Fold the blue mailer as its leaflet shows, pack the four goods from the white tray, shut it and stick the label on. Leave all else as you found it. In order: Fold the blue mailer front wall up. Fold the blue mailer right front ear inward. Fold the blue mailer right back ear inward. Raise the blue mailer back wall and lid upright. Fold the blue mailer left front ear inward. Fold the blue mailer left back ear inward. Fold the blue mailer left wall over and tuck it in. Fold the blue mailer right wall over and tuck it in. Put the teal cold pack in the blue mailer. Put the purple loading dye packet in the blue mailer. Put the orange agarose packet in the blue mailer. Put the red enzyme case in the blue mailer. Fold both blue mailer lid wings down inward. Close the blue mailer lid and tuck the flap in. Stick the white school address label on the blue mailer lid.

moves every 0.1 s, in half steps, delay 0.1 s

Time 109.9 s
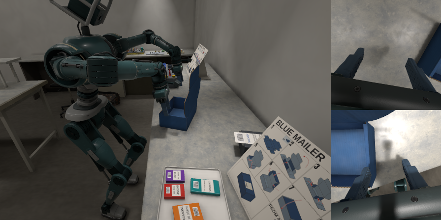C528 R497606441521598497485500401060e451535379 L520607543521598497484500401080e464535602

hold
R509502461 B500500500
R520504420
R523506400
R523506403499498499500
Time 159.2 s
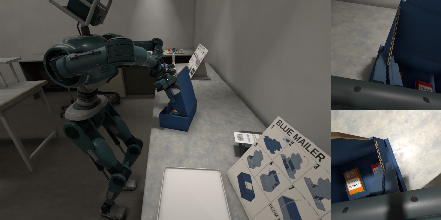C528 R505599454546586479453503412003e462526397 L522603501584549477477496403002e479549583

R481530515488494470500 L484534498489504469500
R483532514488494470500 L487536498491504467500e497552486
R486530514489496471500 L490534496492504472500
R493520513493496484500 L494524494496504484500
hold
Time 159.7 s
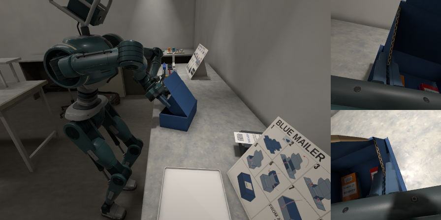C528 R500606456570564469454508411003e467531409 L519610502595515473474491404002e477565582

hold
R503502509500494503528
L497510494
hold
hold
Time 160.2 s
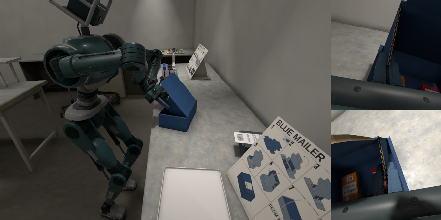C528 R499607457572563470455508411013e468532411 L519611502595513472473491404002e477566581

hold
R500500500
R496496501
R473476506
R450456509499498501500e497470503
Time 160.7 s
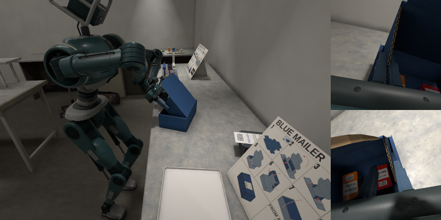C528 R499607457572563470456507410031e468532411 L518611502595513472473491404002e477566581

R452454485491488505500e486456483
R466464455483478511500e473448454
R474472441480474517500e462448437
R481472449481474518503e456448437
R490468457483474519500
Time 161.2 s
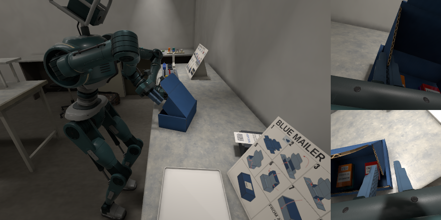C528 R488597451571566474469495405031e462521403 L518611502595513471472491404002e477566581

R495466466483472519506
R501464475485472519500
R506462480488472522504
R509462483488474522500
R509462486488472522506
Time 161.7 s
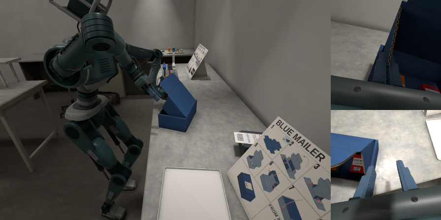C528 R487587442563575481497478402041e448509387 L518611502595513471472491404002e477566581

R513462490488472522500
R514462495490470521506
R517460500491468520500
R517460503490468518510
R521462510491468517500
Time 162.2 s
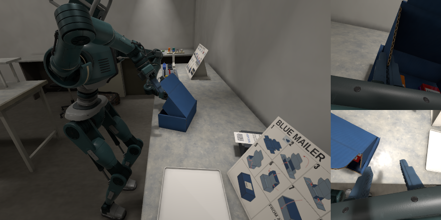C528 R490577440550586489528472408053e437504380 L518611502595513471472491404002e477566581

R525464518493466515512e503490509
R528466526494466514500e510492513
R529466530495466513510e517496517
R530472537498464513500e524502522
R533480546500464511506
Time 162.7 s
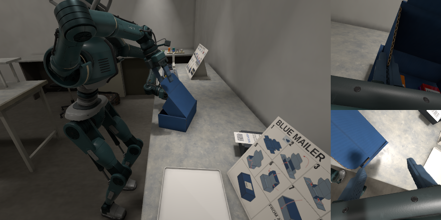C528 R497567446539592498558473423081e439502383 L518611502595513471472491404002e477566581

R536490557498464510500
R538498569500464508505
R541508580501464507500
R541514589500464506500e555520569
R538524594498466504500e553520579
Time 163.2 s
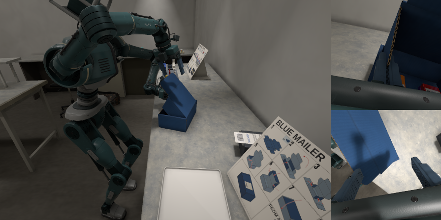C528 R506565462529595509583480448092e451506394 L518611502595513471472491404002e477566581

R531532593498472504500e548526579
R511540558500484503500e530524549
R492546524500494503500
R480548505503500506500
R477548505505502509500
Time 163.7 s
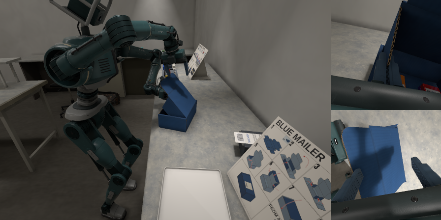C528 R511574481522597513593484466092e461512409 L518611502595513471472491404002e477566581

R484552504505500511500
R492556500504500516500
R500560497505500517500e516538502
R507560496505500517500
R513556493507500519500
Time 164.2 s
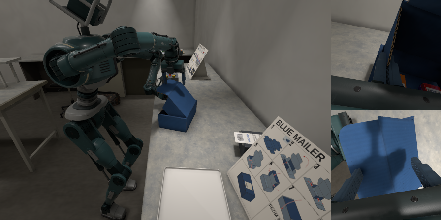C528 R507586482509598519594498466093e464521408 L518612502595513471472492404002e477566581

R517554492508502523495
R523550489509502527500
R524544491509500527500 L500502500
R516528493507500516500
R509512497501502504500
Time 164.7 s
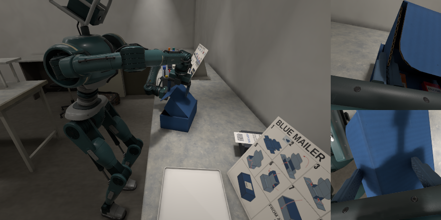C528 R511599481485595527591524467093e468536411 L519612502595513472473493404002e477566581

hold
R500504500
hold
hold
R503504494500498500500 L500502500500502503516
R504504490500494500500 L493502501
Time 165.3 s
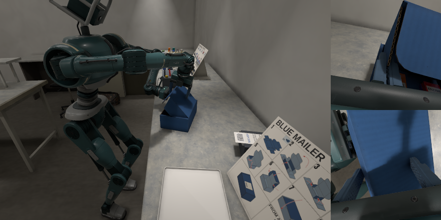C528 R512600480484595528591525467089e469537412 L519612502595513472473493404002e477566581

L467498509
R503504494 L440492518500504500500
L429490524501504499500e471516533
R502506496499500499488 L433488525504504502482e468512539
R500514497495500486500e497484491 L467484540511506512500e460476560
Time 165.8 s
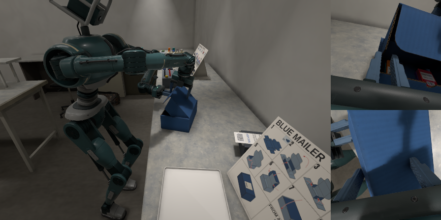C528 R512600479483595528592525470088e469537412 L506611506594515470470494405018e473568586

R500524497491500473484 L503478558516508523500e440442588
R493528501489500469500 L520476558521512524500
R490528501488500467500 L522480551524514522500
R490530501488500467500 L522486540526516519500
R490530501488500467500 L522488532528516515500
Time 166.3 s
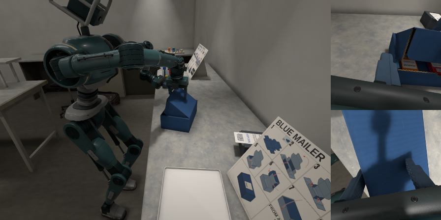C528 R511606480508598519595498468073e467532409 L507605519586537465461505408000e459555605

R490530501489500469500e498470516 L522490529528518512500
R490528501492500472512e500474520 L522492526529518511500
R490516501497500489500e500490508 L521494524529518511500
R490506501503500509500e500504497 L521494524529518511500e480486511
R493498501505500520500 L522494523531518509500e486494508
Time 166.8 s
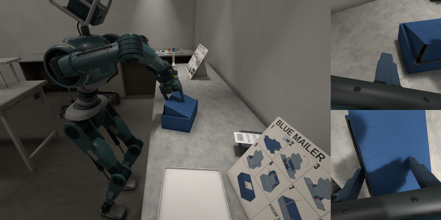C528 R509612480529595513592476469085e467526412 L512603526575556464445523420000e449545612

R489498503507500521513e502510496 L521494522531520509500e494488503
R487502504505500520500e502520490 L521494522529520511500
R487504504505500517516e503524492 L519494520528520509500
R483508505505500514500 L519496517528520509500
R483512505504500510500 L519496517529522511500
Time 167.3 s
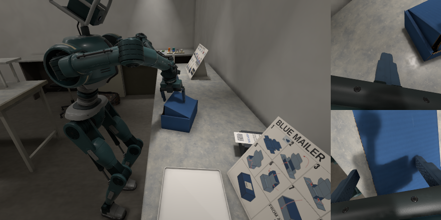C528 R506611481514598517595492468110e467529410 L518601532563571469429537440000e448541612

R486518505 L518496513529522511500
R490522504 L515496510527522510500e521488488
R491526503 L515496507525522512500
R493526501 L515496507525524512500
R496526501 L516494502525526512500
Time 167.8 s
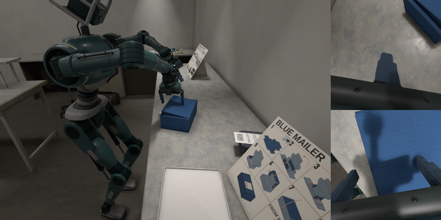C528 R504615482512598518595495468110e467531410 L522600535549584476415541467000e454537609

R496522501 L513496496524526513500
R496514501 L513496493521526513500
R497504500 L513498490519526515500
R497470500 L512498489519526515500
R497436494500500506460 L510498487519526515500
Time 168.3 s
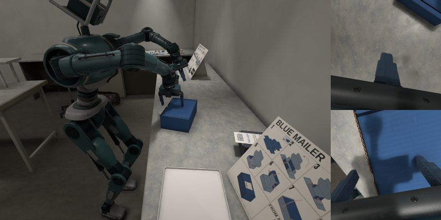C528 R503617482511598518595495468110e468533410 L526599534533593484406533497000e463531601

R502434465494500506460e486462480 L510496487519526515500
R506460431486500508460e484470471 L510496487518524516500
R509472414484500510460e482478464 L507498490511514512500
R508474412484500510460e482482464 L502500496503504503500
R508472412483500508460e481480468
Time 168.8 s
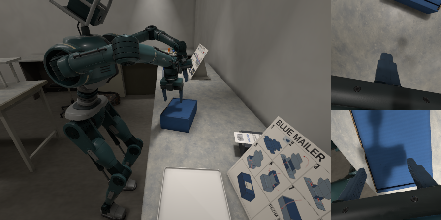C528 R505604467505599509595498468073e464525403 L528598530519598493404520519000e471527592

R506476420483500508460
R505484448489500505460
R502496482497500503460
R500500500500500500460
hold
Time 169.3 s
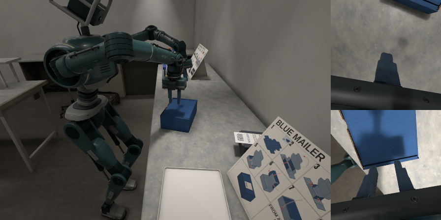C528 R505600454500600500595500469028e460522398 L528598531519598492404521518000e471528592

R500500500
hold
hold
R515496469495500486534
R531494437491500470500
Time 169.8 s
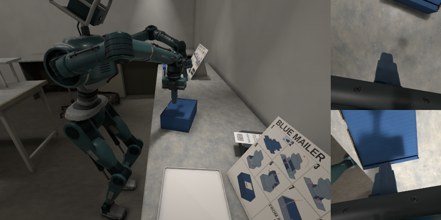C528 R506600453501600500595499469000e460522398 L528598531519598492404521518000e471528592

R536490424488500464500
R537490426488500464500e468476464 L499500496501502501500
R540490429488498464500e468478467 L495502474503504506500e516488476
R540492432489496463500e471492464 L491504450504506507500
R540494432491496464500e471518453 L489504439505506509500
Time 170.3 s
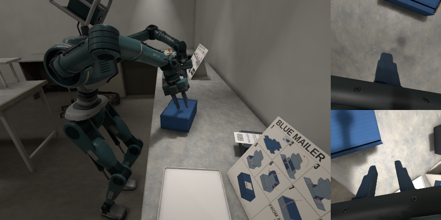C528 R516597433534593489589464472034e453517388 L527598527517598493404518521000e473527590

R541494436491494464500e471526453 L487506437504506510500
R545494440492492463500e473530457 L487506437504506510500
R548496446494490464500e473544454 L487504437504506510500
R552500450494488464500 L487504437504506510500
R553502454495486463500 L489504439504506510500
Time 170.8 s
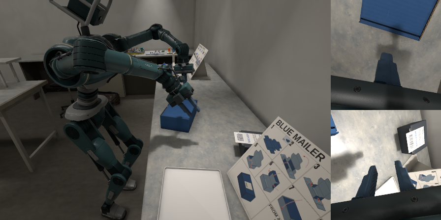C528 R528596417563576487574435481034e445524375 L523600510507600497404508527000e481525575

R553500460497484465500 L489506439504508510500
R553500460497482465500 L487504443505508509500
R552502462496482467500 L492502463503504506500
R552504464496482467500
R552500467497480465500
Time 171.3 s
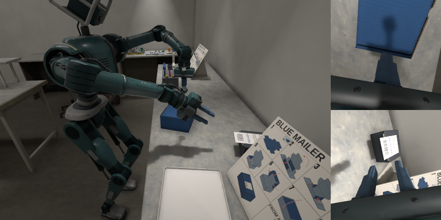C528 R544597405587549498549413494034e439539368 L521601497500600500405500532000e487527561

R550502469496480467500
R550502466496480467500
R547502468498482469500
R527504477498490480500
R507502490
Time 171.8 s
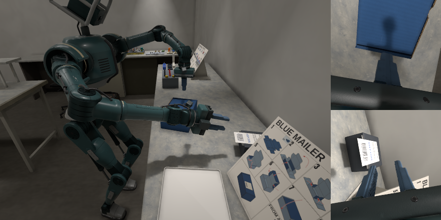C528 R555598397596526512526403503034e436556367 L521601497500600500405500532000e487527561

hold
hold
R508528509502500490500e503544514
R514556514503500480500e501594533
R515566516502502479500
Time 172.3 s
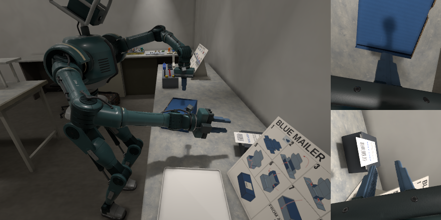C528 R557601398597519512519402503034e436563368 L521601497500600500405500532000e487527561

R513558510503504480500e495596549
R513556510502502482500e509566550
R528552512502500484500e534534556
R548544515502500487496
R546526514500500492500
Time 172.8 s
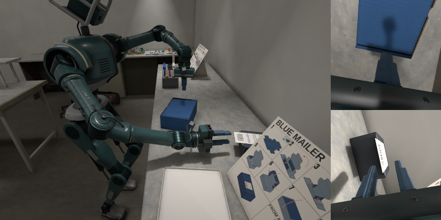C528 R563616401599503511503400500033e439584381 L521600497500600500405500532000e487527561

R535508508
R527500502
R527498502
R518500502
hold
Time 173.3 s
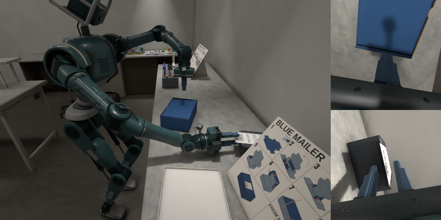C528 R572618403599500512500400500030e450583394 L521601497500600500405500532000e487527561

hold
R499500499500500500470
hold
hold
hold
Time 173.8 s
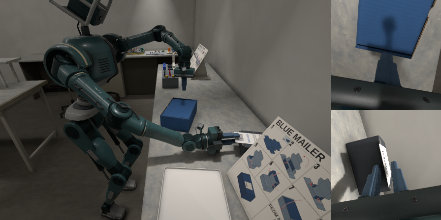C528 R572618403599500512500400500012e451583395 L521601497500600500405500532000e487527561

hold
hold
hold
hold
hold
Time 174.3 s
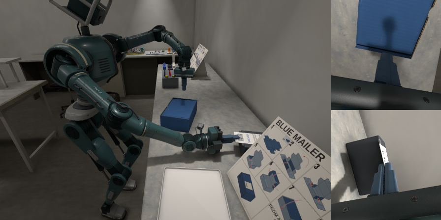C528 R572618403599500512500400500000e451583395 L521601497500600500405500532000e487527561

R500492500
R500482500
R500476500
R500474500
R497468500
